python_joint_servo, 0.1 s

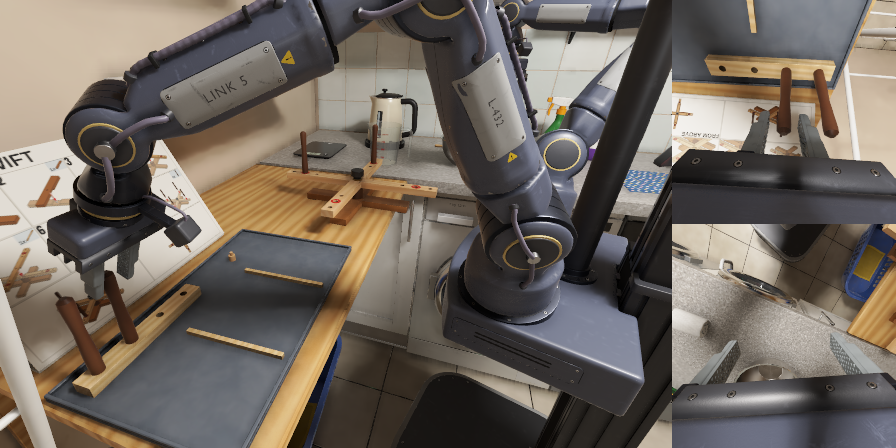R joints -17 -24 -22 106 -29 94 40, 240 -377 257, 0 0 -100, 72 70 0, 110. L joints 25 22 -23 77 11 46 -38, 478 584 137, 42 11 -90, -26 97 0, 34. Torso joints 530. Base. Camera 30 700 401, 52 -72 -46, -81 -58 -1
right.servo_j([-0.296, -0.417, -0.379, 1.858, -0.505, 1.641, 0.699])
right.gripper.move(0.110)
left.servo_j([0.437, 0.385, -0.398, 1.352, 0.184, 0.804, -0.659])
left.gripper.move(0.034)
torso.move(0.530)
base.move(0.000, 0.000, 0.000)

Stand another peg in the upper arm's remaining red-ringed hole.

left.servo_j([0.451, 0.419, -0.388, 1.345, 0.199, 0.776, -0.668])
